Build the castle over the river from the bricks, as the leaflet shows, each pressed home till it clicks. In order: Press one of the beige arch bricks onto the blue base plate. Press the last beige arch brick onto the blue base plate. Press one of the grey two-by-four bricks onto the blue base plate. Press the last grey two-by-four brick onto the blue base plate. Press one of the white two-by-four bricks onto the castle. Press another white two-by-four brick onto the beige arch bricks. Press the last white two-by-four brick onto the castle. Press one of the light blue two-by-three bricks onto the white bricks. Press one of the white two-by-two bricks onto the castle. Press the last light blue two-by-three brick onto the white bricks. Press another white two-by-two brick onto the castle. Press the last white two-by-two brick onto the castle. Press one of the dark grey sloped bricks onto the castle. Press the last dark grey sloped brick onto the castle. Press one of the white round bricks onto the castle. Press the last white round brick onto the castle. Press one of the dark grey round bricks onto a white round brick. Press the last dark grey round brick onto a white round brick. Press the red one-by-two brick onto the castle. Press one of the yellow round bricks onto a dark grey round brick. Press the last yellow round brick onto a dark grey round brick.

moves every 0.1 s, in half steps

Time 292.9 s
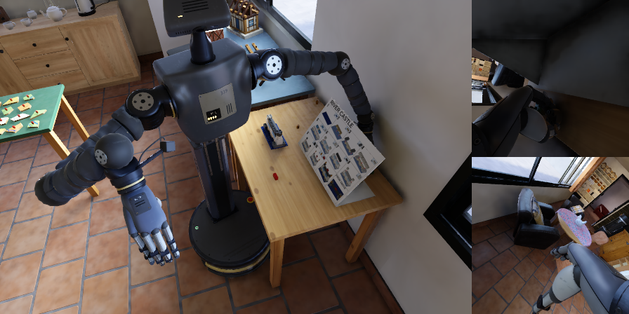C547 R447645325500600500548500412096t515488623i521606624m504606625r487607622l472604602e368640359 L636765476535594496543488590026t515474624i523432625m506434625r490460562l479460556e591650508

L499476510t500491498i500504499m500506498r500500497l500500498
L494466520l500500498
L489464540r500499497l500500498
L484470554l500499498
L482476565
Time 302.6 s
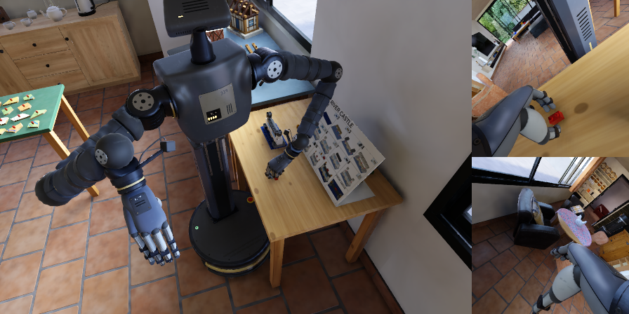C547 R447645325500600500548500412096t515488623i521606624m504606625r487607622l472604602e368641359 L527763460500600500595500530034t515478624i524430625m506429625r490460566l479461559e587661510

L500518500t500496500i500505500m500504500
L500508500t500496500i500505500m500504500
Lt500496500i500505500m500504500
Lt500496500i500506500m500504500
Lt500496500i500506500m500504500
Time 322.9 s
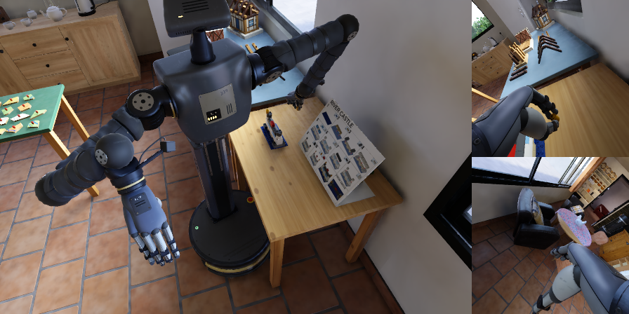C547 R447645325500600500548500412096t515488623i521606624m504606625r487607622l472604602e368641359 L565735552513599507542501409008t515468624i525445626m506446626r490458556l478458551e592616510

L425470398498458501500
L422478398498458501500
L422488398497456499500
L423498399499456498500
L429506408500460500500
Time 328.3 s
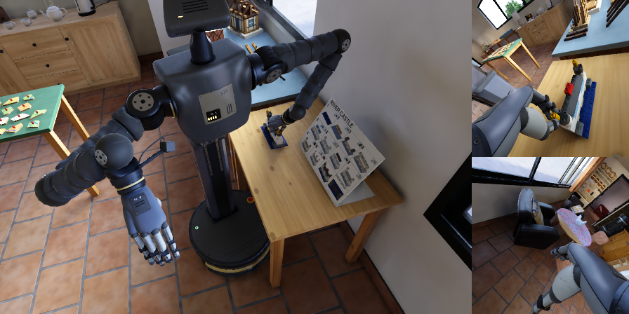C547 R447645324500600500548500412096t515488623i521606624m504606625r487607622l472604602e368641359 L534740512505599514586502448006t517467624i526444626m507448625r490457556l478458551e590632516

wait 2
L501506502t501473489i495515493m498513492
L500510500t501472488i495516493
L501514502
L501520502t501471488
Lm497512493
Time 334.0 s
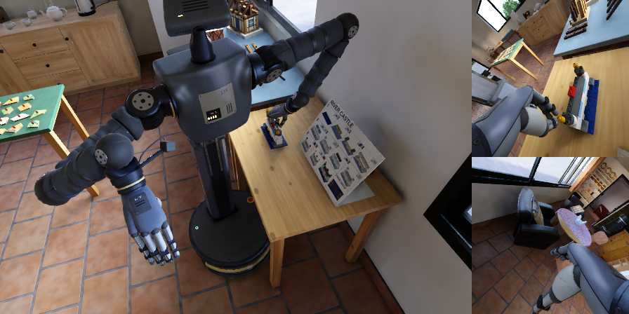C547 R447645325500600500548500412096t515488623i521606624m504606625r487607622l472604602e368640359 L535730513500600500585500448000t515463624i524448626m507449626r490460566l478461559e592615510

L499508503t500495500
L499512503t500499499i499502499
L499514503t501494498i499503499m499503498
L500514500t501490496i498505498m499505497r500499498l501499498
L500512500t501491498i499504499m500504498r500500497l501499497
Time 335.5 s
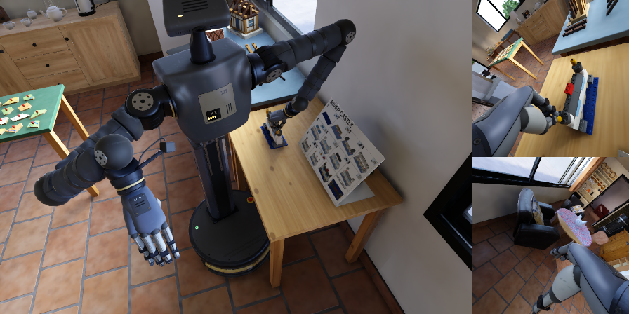C547 R447645324500600500548500412096t515488623i521606624m504606625r487607622l472604602e368640359 L535736513500600500585500448000t516458624i524451625m506453623r490458558l478458552e592621513

L501498502r500499498
L501494502
L500492500
Lt500492497i499504498m499502499
Lt501490497i498504498m499503499
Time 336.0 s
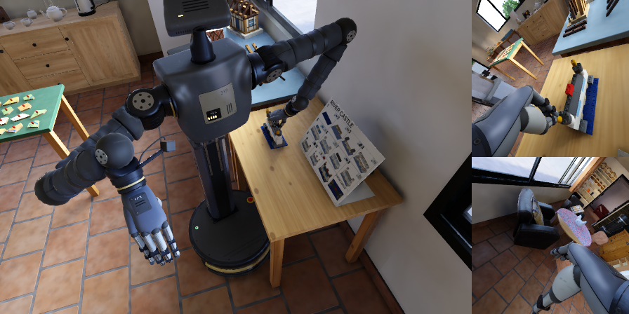C547 R447645325500600500548500412096t515488623i521606624m504606625r487607622l472604602e368640359 L535735513500600500585500448000t516458624i524451625m506452624r490457556l478458551e592620512

Lt501489496i498505498m499504498
Lt501487496i498506498
L501496502t501493497i499502499m500500499r500500501
L500490500t500510501i502486502m501484502r500502503l501502503
L500480500t499529501i501474501m501468502r500502506l501502506
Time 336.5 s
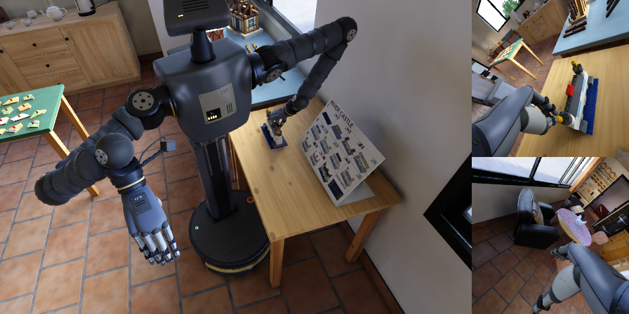C547 R447645325500600500548500412096t515488623i521606624m504606625r487607622l472604602e368640359 L535733513500600500585500448003t516461624i524443626m506443625r490459558l479459553e592619512

L500472500t499532501i502471500m500473501l501502507
L504450510t500524500i499481499m500479500l500501505
L512426523i499488499r500500502
L518414533r500500502e487392437
L520420537r500500502
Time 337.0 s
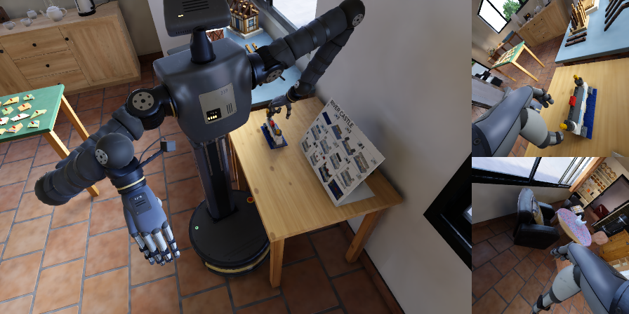C547 R447645325500600500548500412096t515488623i521606624m504606625r487607622l472604602e368640359 L537719517500600500585500448059t515490625i524416626m506416626r490460563l478461559e591600501

L522430536r500500502
L523438533r500500502
L524454535e447428528
L525472541e440444566
L520492537e454472571
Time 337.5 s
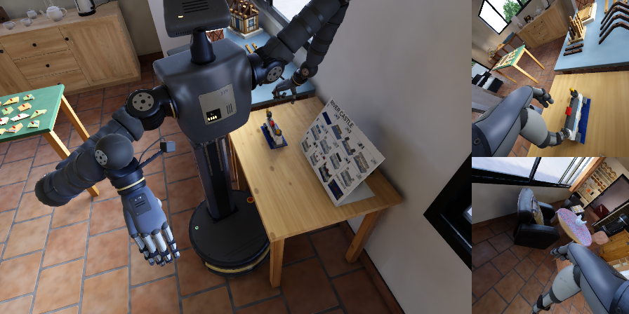C547 R447645324500600500548500412096t515488623i521606624m504606625r487607622l472604602e368641359 L543704527500600500586500448061t515491625i524415626m506416626r490460566l479461559e580580501

L512512523e483504548
L506516510e504516521
L504508502e506510506
Le503502501
hold
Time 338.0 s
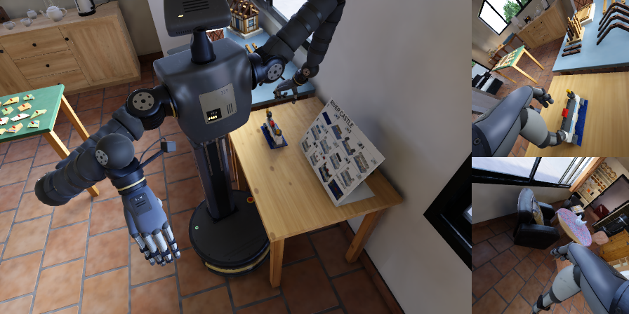C547 R447645324500600500548500412096t515488623i521606624m504606625r487607622l472604602e368640359 L545706530500600500585500448061t515491625i524415626m506416626r490460566l479461559e578581508

hold
hold
hold
hold
hold
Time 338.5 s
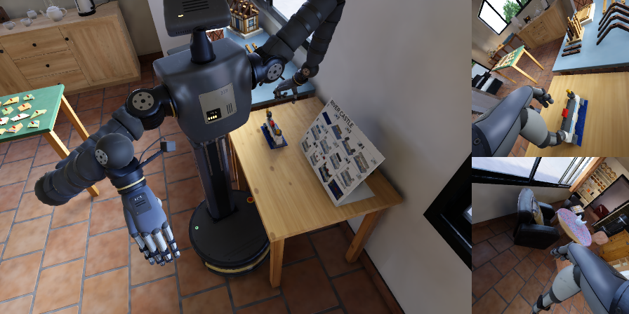C547 R447645325500600500548500412096t515488623i521606624m504606625r487607622l472604602e368640359 L545706530500600500585500448061t515491625i524415626m506416626r490460566l479461559e578581507

hold
hold
hold
hold
hold
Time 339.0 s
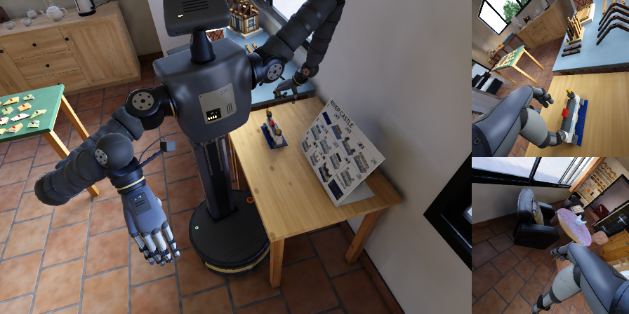C547 R447645325500600500548500412096t515488623i521606624m504606625r487607622l472604602e368640359 L545706530500600500585500448061t515491625i524415626m506416626r490460566l479461559e578581507

hold
hold
hold
hold
hold
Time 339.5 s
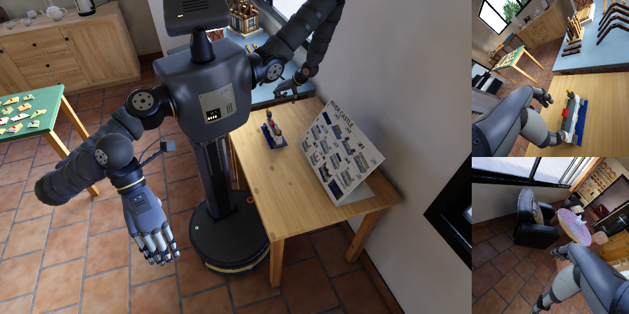C547 R447645325500600500548500412096t515488623i521606624m504606625r487607622l472604602e368640359 L545706530500600500585500448061t515491625i524415626m506416626r490460566l479461559e578581507

done
